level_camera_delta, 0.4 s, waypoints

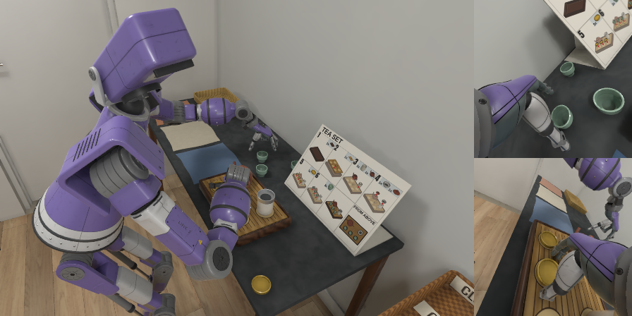R -4 815 862, 0 100 0, -11 0 99, 74, tips 15 2 124, 24 91 125, 6 91 125, -10 40 66. L 147 804 1196, 0 100 0, -99 0 -11, 96, tips 15 12 123, 24 -105 125, 6 -106 125, -10 -40 66. Base. Camera 1636, 2 59 81, 100 -3 0

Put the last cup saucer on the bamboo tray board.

R510480460499500500500t500500500i500500500m500500500r500500500 L500499500t500500501i500499500m500500500r500500500 B500500500
